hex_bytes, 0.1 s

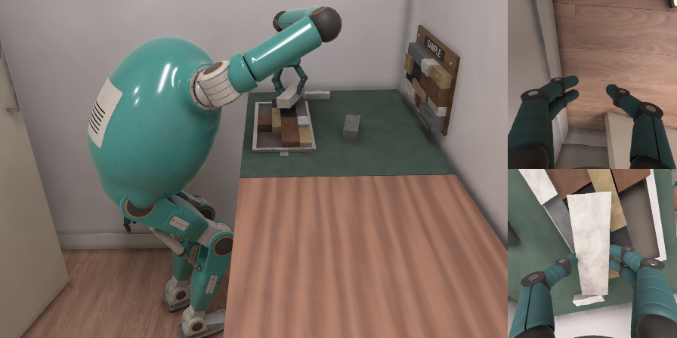R 109 589 1621, 9 99 -5, -91 10 41, 41, tips 0 -29 145, 12 29 146, -12 29 146. L -588 1236 1752, -6 100 5, -1 5 -100, 40, tips 0 29 146, 12 -28 147, -12 -28 147. Base. Camera 1484, -2 49 87, 100 3 0

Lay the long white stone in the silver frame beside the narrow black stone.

82D9057F88157EB708CC0800800800800800800800800800800800800800800800AE3800800800800800800800800800800800800
